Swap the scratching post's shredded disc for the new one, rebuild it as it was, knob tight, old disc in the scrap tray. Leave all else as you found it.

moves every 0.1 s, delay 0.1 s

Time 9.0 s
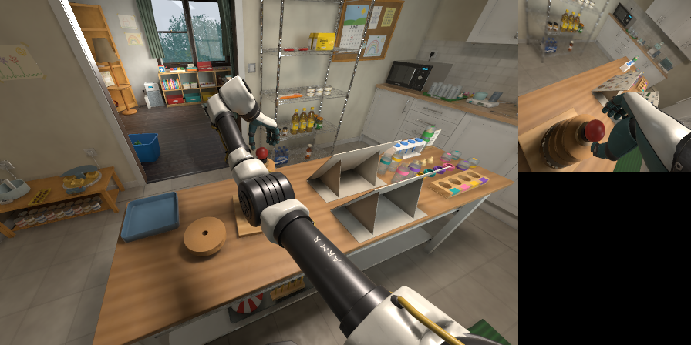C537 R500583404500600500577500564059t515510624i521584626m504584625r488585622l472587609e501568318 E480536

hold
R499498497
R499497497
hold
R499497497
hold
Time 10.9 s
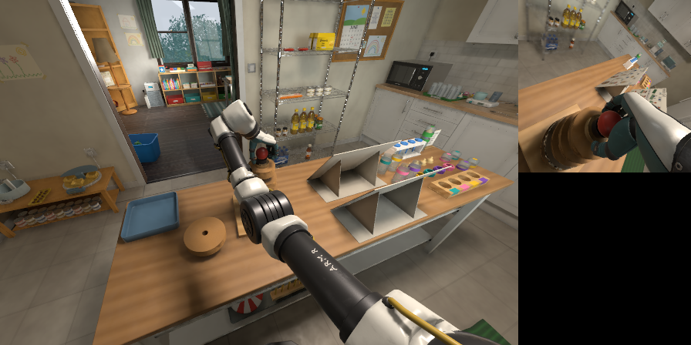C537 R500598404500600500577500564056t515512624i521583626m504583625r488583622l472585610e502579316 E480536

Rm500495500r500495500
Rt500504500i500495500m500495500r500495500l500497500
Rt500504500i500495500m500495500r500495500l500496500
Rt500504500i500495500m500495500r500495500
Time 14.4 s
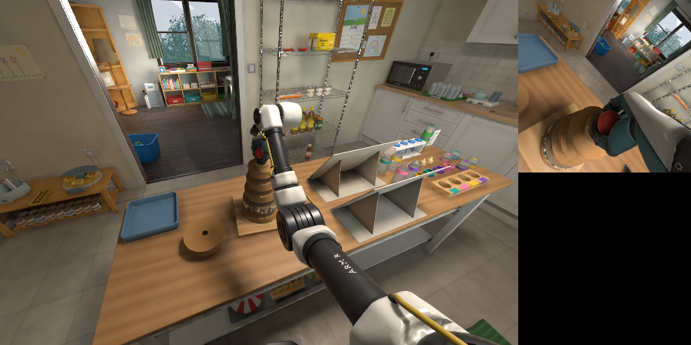C537 R500598403501600500435500576031t517525624i522571626m504571625r488565622l472567610e522591319 E480536

R500498498499456501500
R499498498500462500500
R499498498500468500500t500531488i498480494m501489496
R499498498500479500500t500511498i499493499m500496499
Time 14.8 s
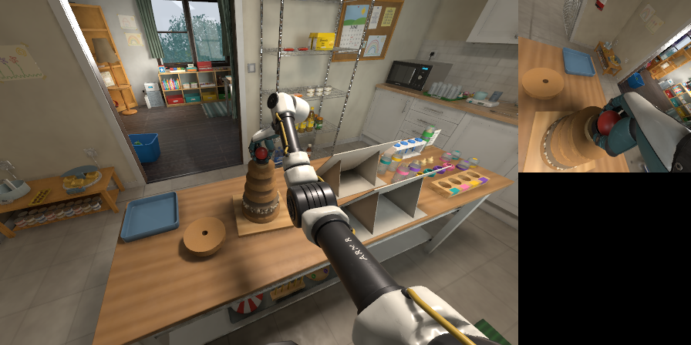C537 R500598403500600500405500531031t517525624i522571626m504571625r488565622l472567610e527579324 E480536

R499498498500490500500t500499500i500501500m500501500r500501500l500501500
Rt500497500i501503500m500503500r500504500l500504500
Rt500496499i501505500m500505500r500506500l500506500
Rt499488500i500511500m500512500r500513500l500515500
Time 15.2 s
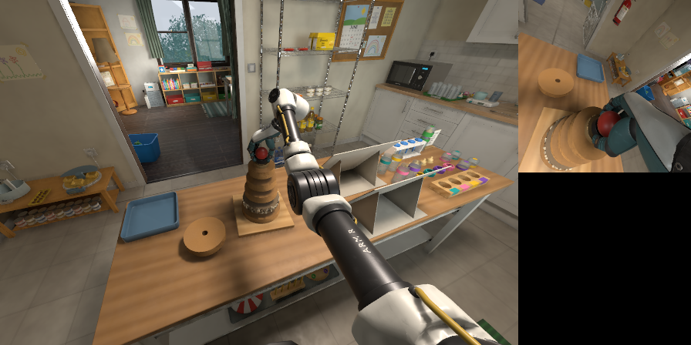C537 R500598403500600500401500517037t517522624i523574626m504573626r488567622l472569610e527570326 E480536

Rt498489500i499506500m500507500r500512500
Rt498494501m500503500
Rt499500500i499499499
hold
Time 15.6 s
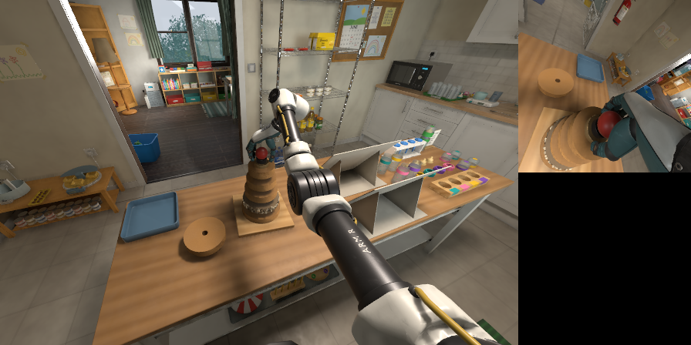C537 R500598403500600500402500517054t515512624i522581626m504581626r488580622l472583610e527571326 E480536

R499498498500502500500i499500500
R499498498500513500500
R499498498500525500500
R499499497500535500500
R499498498500541500500
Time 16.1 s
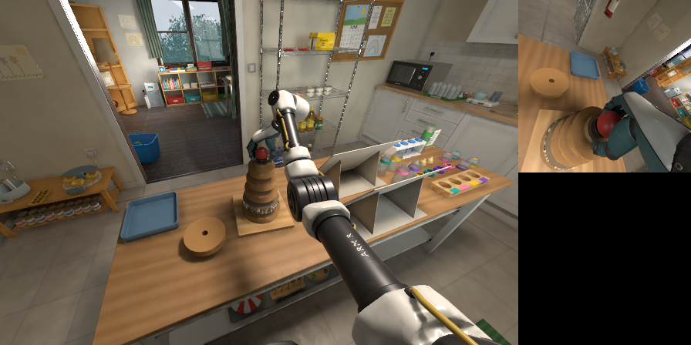C537 R500598403500600500405500532053t516513624i521581626m504581626r488580622l472583610e527577325 E480536

R498498498500546500500
R498498499500549500500
R498498499500549500500
R499498499500550500500
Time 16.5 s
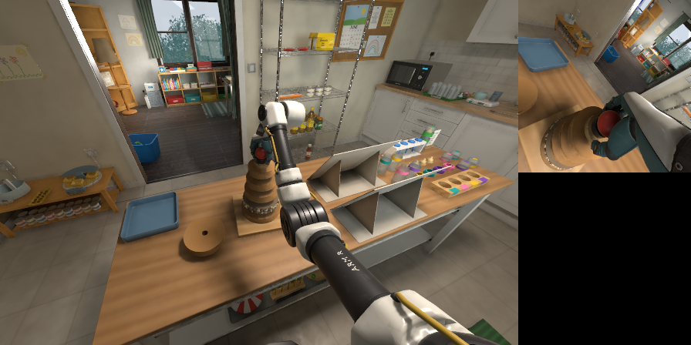C537 R500598403500600500438500578053t516513624i521581626m504581626r488580622l472583610e523590319 E480536

R499499499500550499500
R499498500500550499500
R499499500500549499500
R499498500500549499500
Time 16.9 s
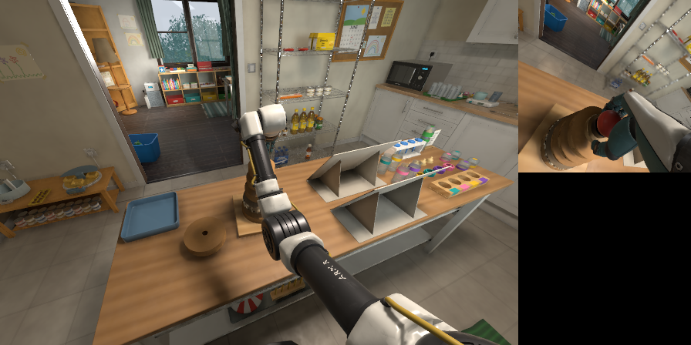C537 R500598404499600500498500600053t516513624i521581626m504581626r488580622l472583610e512593314 E480536

R499498499500550499500
R499498499500550499500
R499498499500544499500t499505500i500495500m500494500r500495500l501497500
R500498499500528499500
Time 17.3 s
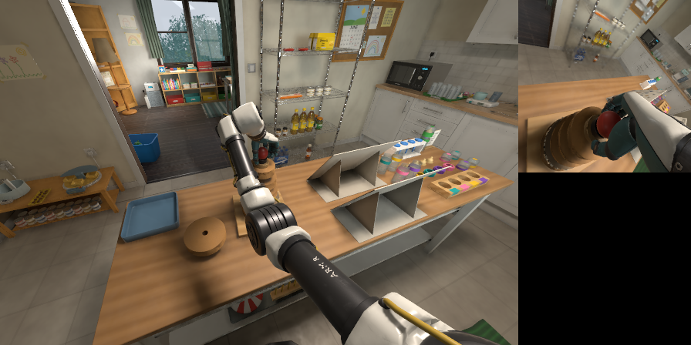C537 R500598404500600500558500581053t516513624i521581626m504581626r488580622l472583610e504585314 E480536

Rt500505500i500495500m500494500r500495500l500497500
Rt500504500i500495500m500494500r500495500l500497500
Rt500504500i500494500m500494500r500495500l500497500
Ri500494500m500494500r500495500l500497500
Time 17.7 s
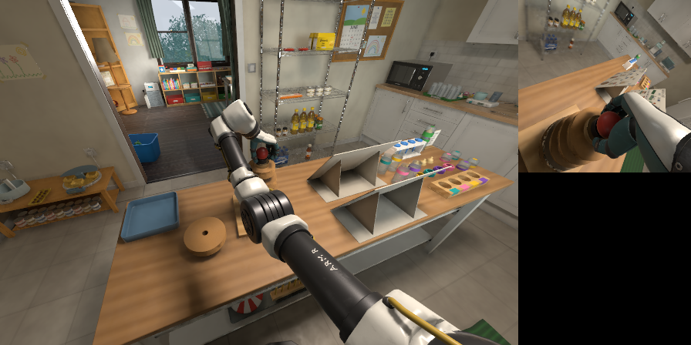C537 R501598404500600500577500564041t515518624i521574626m504573626r488574622l472579610e502579316 E480536

R499498498500500500500t500499500i500494500m500494500r500495500l500497500
Rt500503499i500497499m500498499r500494500l500491500
Rt501521495i500489497m501495497l500490500
Rt503537488i499482494m501491496
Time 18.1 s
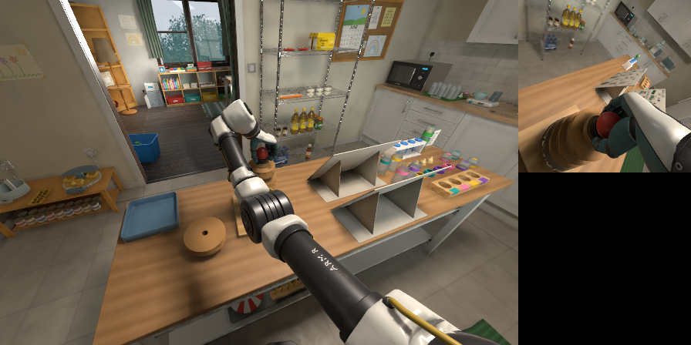C537 R501598404500600500577500564036t515518624i521570626m504569626r488568622l472574610e502579316 E480536

R498498498500495500500t505543482i499477492m501488495
R499498498500479500500t504541483m500487495
R499498498500462501500t504541483i499474492m500485495r500498500l500498500
R500498498500452501500i499474491
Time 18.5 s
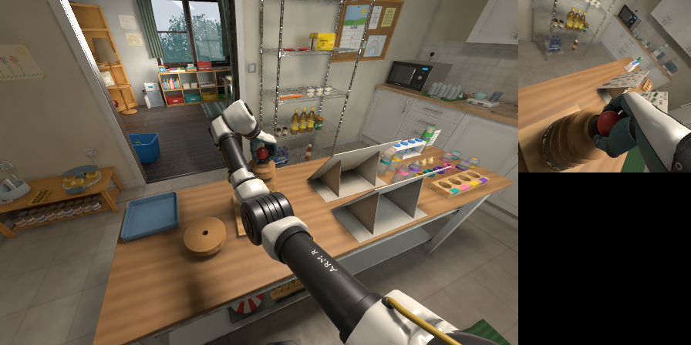C537 R500598404500600499571500571032t516524624i521571625m504570625r488565622l472566610e502581315 E480536

R500498498500450500500m501484495
R500499498500450500500
R499499498500450500500
R499499498500450500500
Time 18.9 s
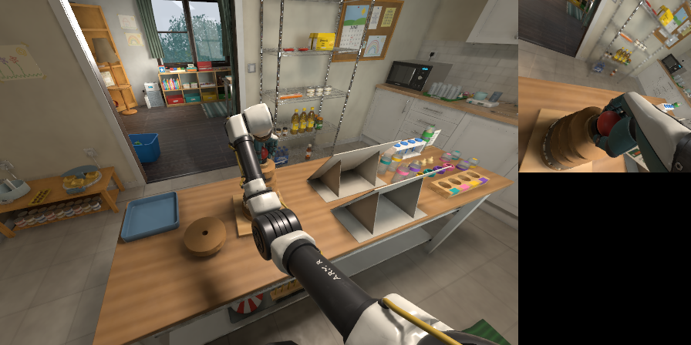C537 R500598404500600500515500599032t516524624i521571625m503569626r488563622l472564610e509592314 E480536

R500499498500450500500
R500499498500450500500
R500499498500450500500
R500499498500450500500
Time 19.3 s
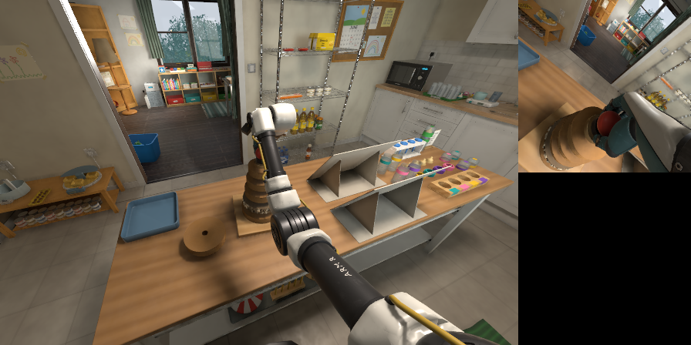C537 R500598404500600500452500588032t516523624i521571625m503569626r488563622l472564610e520592318 E480536

R500499497499452500500
R500499497499457500500
R500499498499463501500
R500499498500470501500t502540483
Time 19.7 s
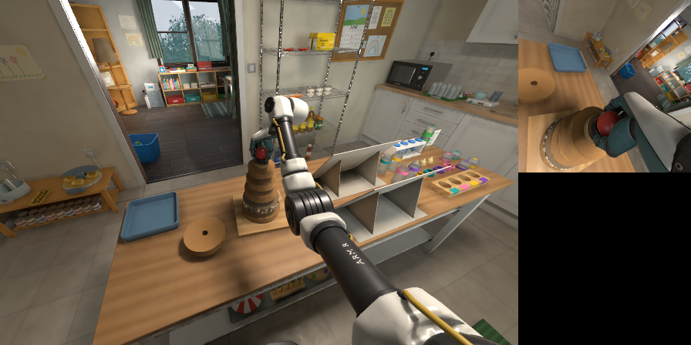C537 R500598403501600500410501544032t516524624i521571625m503569626r488563622l472564610e527581323 E480536

R500499497500481500500
hold
hold
hold
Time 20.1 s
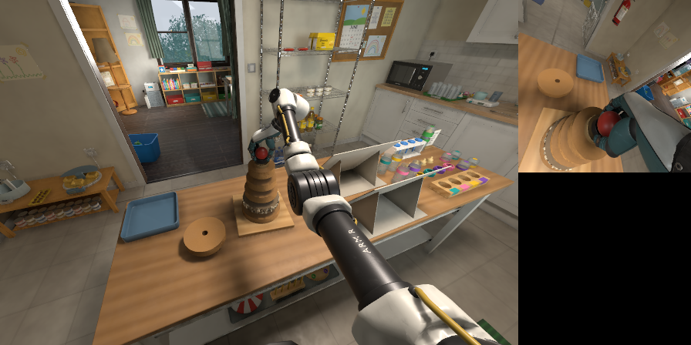C537 R500598403500600500401500517032t515524624i521570625m503569626r488563622l472564610e527571326 E480536

Rt501528491i500483495m501489496
Rt500507499i500496499m500497499
Rt500498500i500501500m500501500r500502500l500502500
Rt500497500i499503500m500503500r500504500l500504500
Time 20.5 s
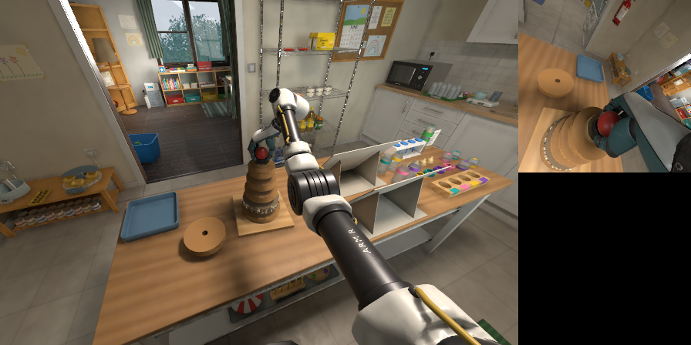C537 R500598403500600500402500517034t515522624i521571625m503570626r488563622l472564610e527571326 E480536

Rt500493500i500506500m500506500r500509500l500509500
Rt500488500i500512500m501512500r500512500l500515500
Rt500492500i500509500m501508499r500513500l500514499
Rt500497500i500502500m501504499
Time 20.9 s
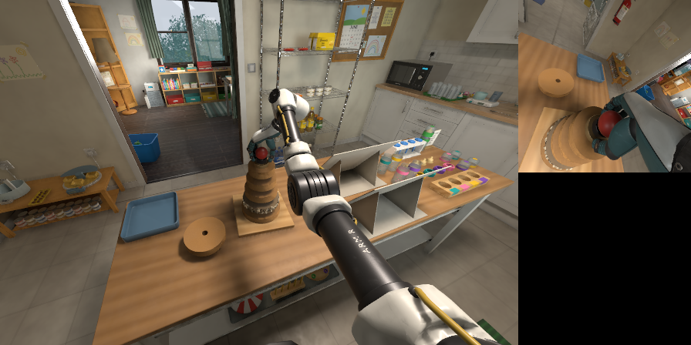C537 R500598403500600500402500517052t515513624i521581626m503580626r488574622l472577610e527571326 E480536

Rm500499500
Rt500501500m500499500l500501500
R499496499500504500500t500501500
R499493499500516500500
